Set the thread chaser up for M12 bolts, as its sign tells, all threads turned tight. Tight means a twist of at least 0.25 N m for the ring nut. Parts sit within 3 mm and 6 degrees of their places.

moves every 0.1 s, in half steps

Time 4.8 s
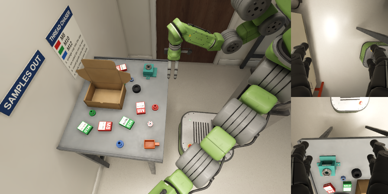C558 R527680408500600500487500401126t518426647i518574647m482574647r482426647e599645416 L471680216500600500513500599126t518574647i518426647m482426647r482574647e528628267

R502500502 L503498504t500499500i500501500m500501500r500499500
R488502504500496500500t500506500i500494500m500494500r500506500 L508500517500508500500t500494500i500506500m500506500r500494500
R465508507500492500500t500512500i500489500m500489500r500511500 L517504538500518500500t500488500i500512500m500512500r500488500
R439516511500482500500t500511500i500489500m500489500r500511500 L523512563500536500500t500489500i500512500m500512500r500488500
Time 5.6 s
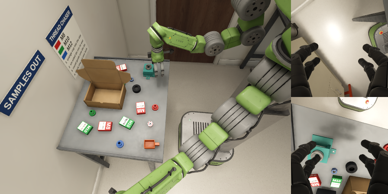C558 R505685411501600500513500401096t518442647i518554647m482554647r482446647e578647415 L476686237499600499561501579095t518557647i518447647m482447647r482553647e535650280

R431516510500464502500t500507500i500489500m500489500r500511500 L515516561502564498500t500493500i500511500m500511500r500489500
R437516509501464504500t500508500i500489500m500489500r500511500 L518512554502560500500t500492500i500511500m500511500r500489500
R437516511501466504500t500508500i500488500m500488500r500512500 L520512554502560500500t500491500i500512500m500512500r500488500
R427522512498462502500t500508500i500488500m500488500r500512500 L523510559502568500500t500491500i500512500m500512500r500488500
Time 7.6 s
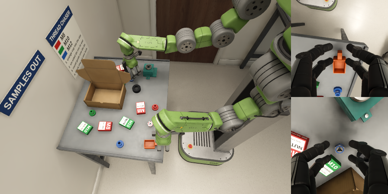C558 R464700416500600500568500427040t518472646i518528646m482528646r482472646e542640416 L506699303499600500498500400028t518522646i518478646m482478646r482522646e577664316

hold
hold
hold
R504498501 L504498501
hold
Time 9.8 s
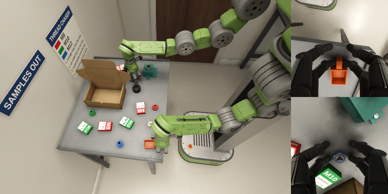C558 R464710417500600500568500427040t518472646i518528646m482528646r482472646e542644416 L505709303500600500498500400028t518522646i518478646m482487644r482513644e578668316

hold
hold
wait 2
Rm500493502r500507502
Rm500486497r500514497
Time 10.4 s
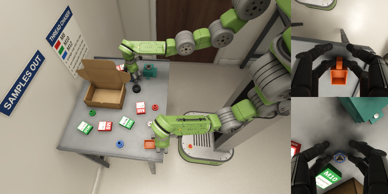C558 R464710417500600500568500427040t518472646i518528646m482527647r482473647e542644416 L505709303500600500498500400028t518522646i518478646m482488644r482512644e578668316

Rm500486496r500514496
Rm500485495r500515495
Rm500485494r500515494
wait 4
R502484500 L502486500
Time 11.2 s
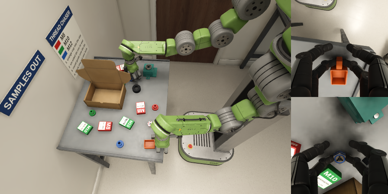C558 R464710417500600500568500427040t518472646i518528646m482519645r482481645e542644416 L505709303500600500498500400028t518522646i518478646m482488644r482512644e578668316

R505468503 L503474506
R516442512500502500500 L506468529
R530424524500504500500 L508466557500502500500
R548420540500506500500 L513464581
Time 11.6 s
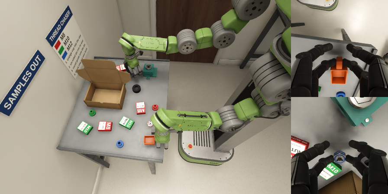C558 R467699419499600500567500426040t518472646i518528646m482519645r482481645e545642417 L506703309500600499498499400028t518522646i518478646m482488644r482512644e579665317

R564432556500510498500 L520466596
R576446564500512498500 L524470602502502498500
R579458570500512498500 L528472601502504498500
R581472571500512498500 L530476599
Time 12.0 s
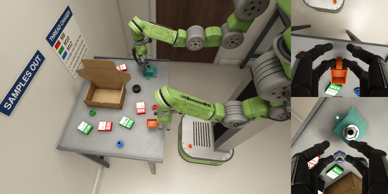C558 R482687432499600500561500421040t518472646i518528646m482519645r482481645e557641422 L510696330500600499496499400028t518522646i518478646m482488644r482512644e582658319

R583478571500512498500 L532480598502502500500
R585484573500512498500 L534484600502504500500
R587490575502514498500 L536486600
R587494575502514498500 L536488600502504500500
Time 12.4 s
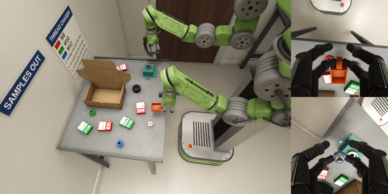C558 R497683446499600499554500416040t518472646i518528646m482519645r482481645e570642425 L516693349500600499494499400028t518522646i518478646m482488644r482512644e583654320

R585498575500514498500 L535492602
R585500573500514498500e544508508 L531498603502504498500
R587500573502514498500e539512507 L529502603
R585500575502512498500e535508507 L525504604504504499500e477474538
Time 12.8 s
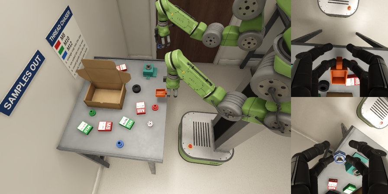C558 R515683462499600500545500411040t518472646i518528646m482519645r482481645e581644427 L523692371501600498492498400028t518522646i518478646m482488644r482512644e578651326

R585498573500510498500e529506508 L521506604504504499500
R582494569500508498500 L515508605
R575492560500508498500 L511512604502502500500
R559488548e512494510 L505510604502504500500
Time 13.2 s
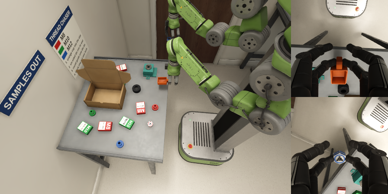C558 R532682477499600499539500408040t518472646i518528646m482519645r482481645e587643429 L527694394502600499490499401028t518522646i518478646m482488644r482512644e572647338

R541490535502502498500e505500509 L503514605e482498541
R523492519502502498500 L500516599
L496514589502502500500
L494514570
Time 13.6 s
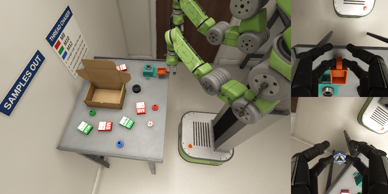C558 R539680484500600500537500407040t518472646i518528646m482519645r482481645e588643430 L527697416502600498488499401028t518522646i518478646m482488644r482512644e566644353

L495514549
L497508525
hold
hold
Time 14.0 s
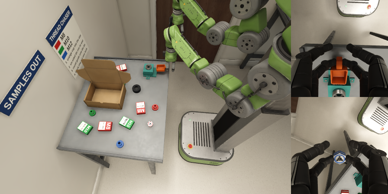C558 R539681484500600500537500407040t518472646i518528646m482519645r482481645e588643430 L526700425502600499487499401028t518522646i518478646m482488644r482512644e564643358

hold
hold
hold
L500500498
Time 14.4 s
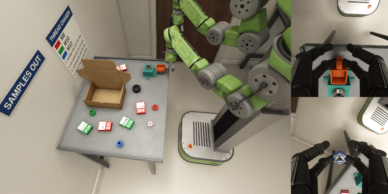C558 R539681484500600500537500407040t518472646i518528646m482519645r482481645e588643430 L526700425502600500487500401028t518522646i518478646m482488644r482512644e564644358

R501498496 L499500496
hold
hold
hold
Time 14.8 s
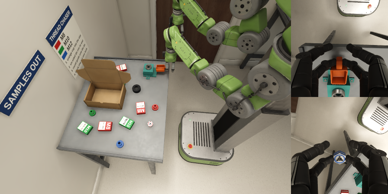C558 R539680484500600500537500407040t518472646i518528646m482519645r482481645e588643430 L526700424502600500487500401028t518522646i518478646m482488644r482512644e564644358

L500504498501500508500
L498512498500500514500
L495520497
L495526497
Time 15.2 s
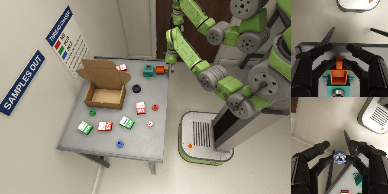C558 R539681484500600500537500407040t518472646i518528646m482519645r482481645e588643430 L525703424496600499487499401028t518522646i518478646m482488644r482512644e565646357

L496526499
L494520501
L492510499
L492504499
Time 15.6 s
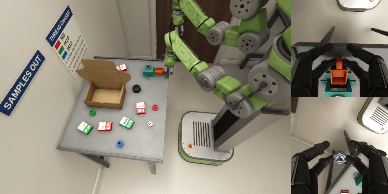C558 R539681484500600500537500407040t518472646i518528646m482519645r482481645e588643430 L523707425496600499487499401028t518522646i518478646m482488644r482512644e564647358

L486500500
L480498501
L472498502
L466500503
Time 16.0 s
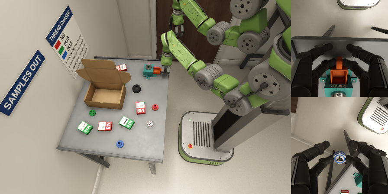C558 R539681484500600500537500407040t518472646i518528646m482519645r482481645e588643430 L518707425496600500487499401028t518522646i518478646m482488644r482512644e562646360

L460498504
L460498504
L464498503
L468500501
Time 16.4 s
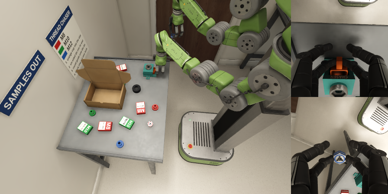C558 R539681484500600500537500407040t518472646i518528646m482519645r482481645e588643430 L509708426496600499487499401028t518522646i518478646m482488643r482512644e556644363

L476498501
L486498498
L496498499
hold
hold
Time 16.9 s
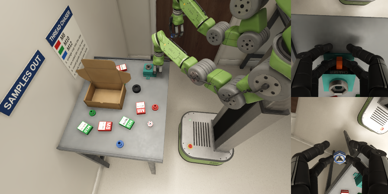C558 R539681484500600500537500407040t518472646i518528646m482519645r482481645e588643430 L506708427496600499487499401028t518522646i518478646m482488643r482512644e554643364

hold
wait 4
Lm500493498r500507498
hold
hold
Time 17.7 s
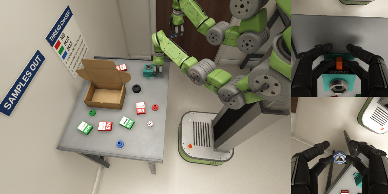C558 R539681484500600500537500407040t518472646i518528646m482519645r482481645e588643430 L506708427496600500487499401028t518522646i518478646m482486642r482514642e554643364

Lm500489501r500511501
Lm500494503r500506503
Lm500498503r500502503
hold
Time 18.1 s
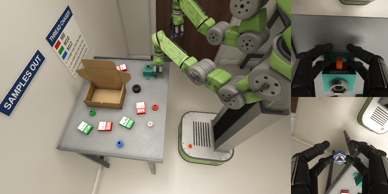C558 R539681484500600500537500407040t518472646i518528646m482519645r482481645e588643430 L506708427496600500487499401028t518522646i518478646m482476643r482524644e554643364

Lm500501502r500499502
Lm500500502r500500502
hold
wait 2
R483500480 L502486498t500505500i500495500m500496500r500504500
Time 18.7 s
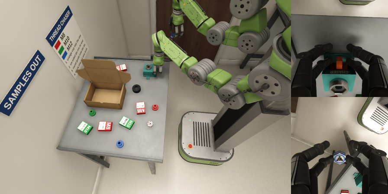C558 R539681484500600500537500407040t518472646i518528646m482519645r482481645e588643430 L506708427496600500487499401028t518522646i518478646m482477646r482523647e554643364

R462504461 L503472493
R445508439e492504497 L505464479e508506485
R436510420 L508464458500498500500
R433510412500498500500 L512470428500496500500
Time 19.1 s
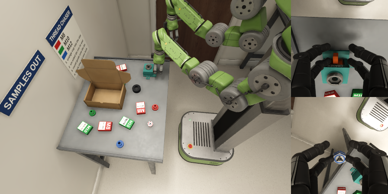C558 R528683472500600500537500407040t518472646i518528646m482519645r482481645e586645427 L507701423496600500488499401037t518527646i518473646m482473646r482527647e556644360

R433510411 L514478401500492500500
R433510411e476510487 L509486390500490498500
R433510412e470506488 L502490389498490498500
R433512414500498502500e468502488 L491494390498488498500
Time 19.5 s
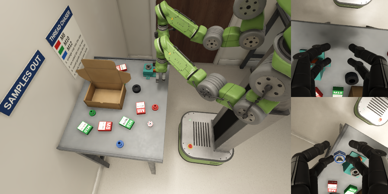C558 R513685453501600500537500407040t518472646i518528646m482519645r482481645e580646424 L509697401496600501494500400038t518527646i518473646m482473646r482527647e563647345

R433514414e464502487 L481498392498486498500e515516445
R436514420 L465498396498486498500
R441514427498500502500 L453500400498486498500
R453512442 L440500407500486498500
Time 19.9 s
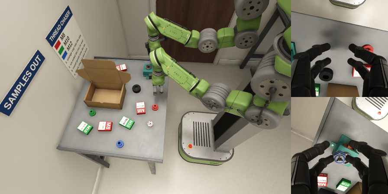C558 R499689436501600501538500408040t518472646i518528646m482519645r482481645e572647421 L502697379497600500504500400038t518527646i518473646m482473646r482527647e565650334

R468512460 L432502417500486498500
R485508480 L426500422498484498500
L425498424498484500500
R502498500 L425498424500484500500
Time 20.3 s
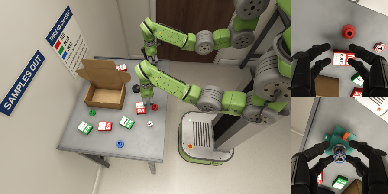C558 R495691430500600500538500408040t518472646i518528646m482519645r482481645e568649420 L486697362499600500515500401038t518527646i518473646m482473646r482527647e557649331

L426496422500484500500
L430496417498486500500
L433498414498486502500
L439498412500486502500
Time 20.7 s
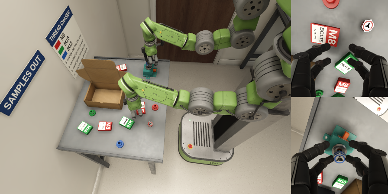C558 R495691430500600500538500408040t518472646i518528646m482519645r482481645e568649420 L471697344500600500526500403038t518527646i518473646m482473646r482527647e546646327

L444496407500488500500
L452494404500490500500
L458496403500490502500
Re496498501 L467498406498490502500e467498464
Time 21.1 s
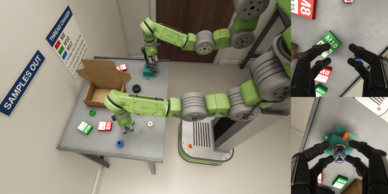C558 R495691430500600500538500408040t518472646i518528646m482519645r482481645e569649420 L461697326501600500533500406038t518527646i518473646m482473646r482527647e536643320

L475500411498492500500
L484502430
L489502449498498502500
L496502474498498502500
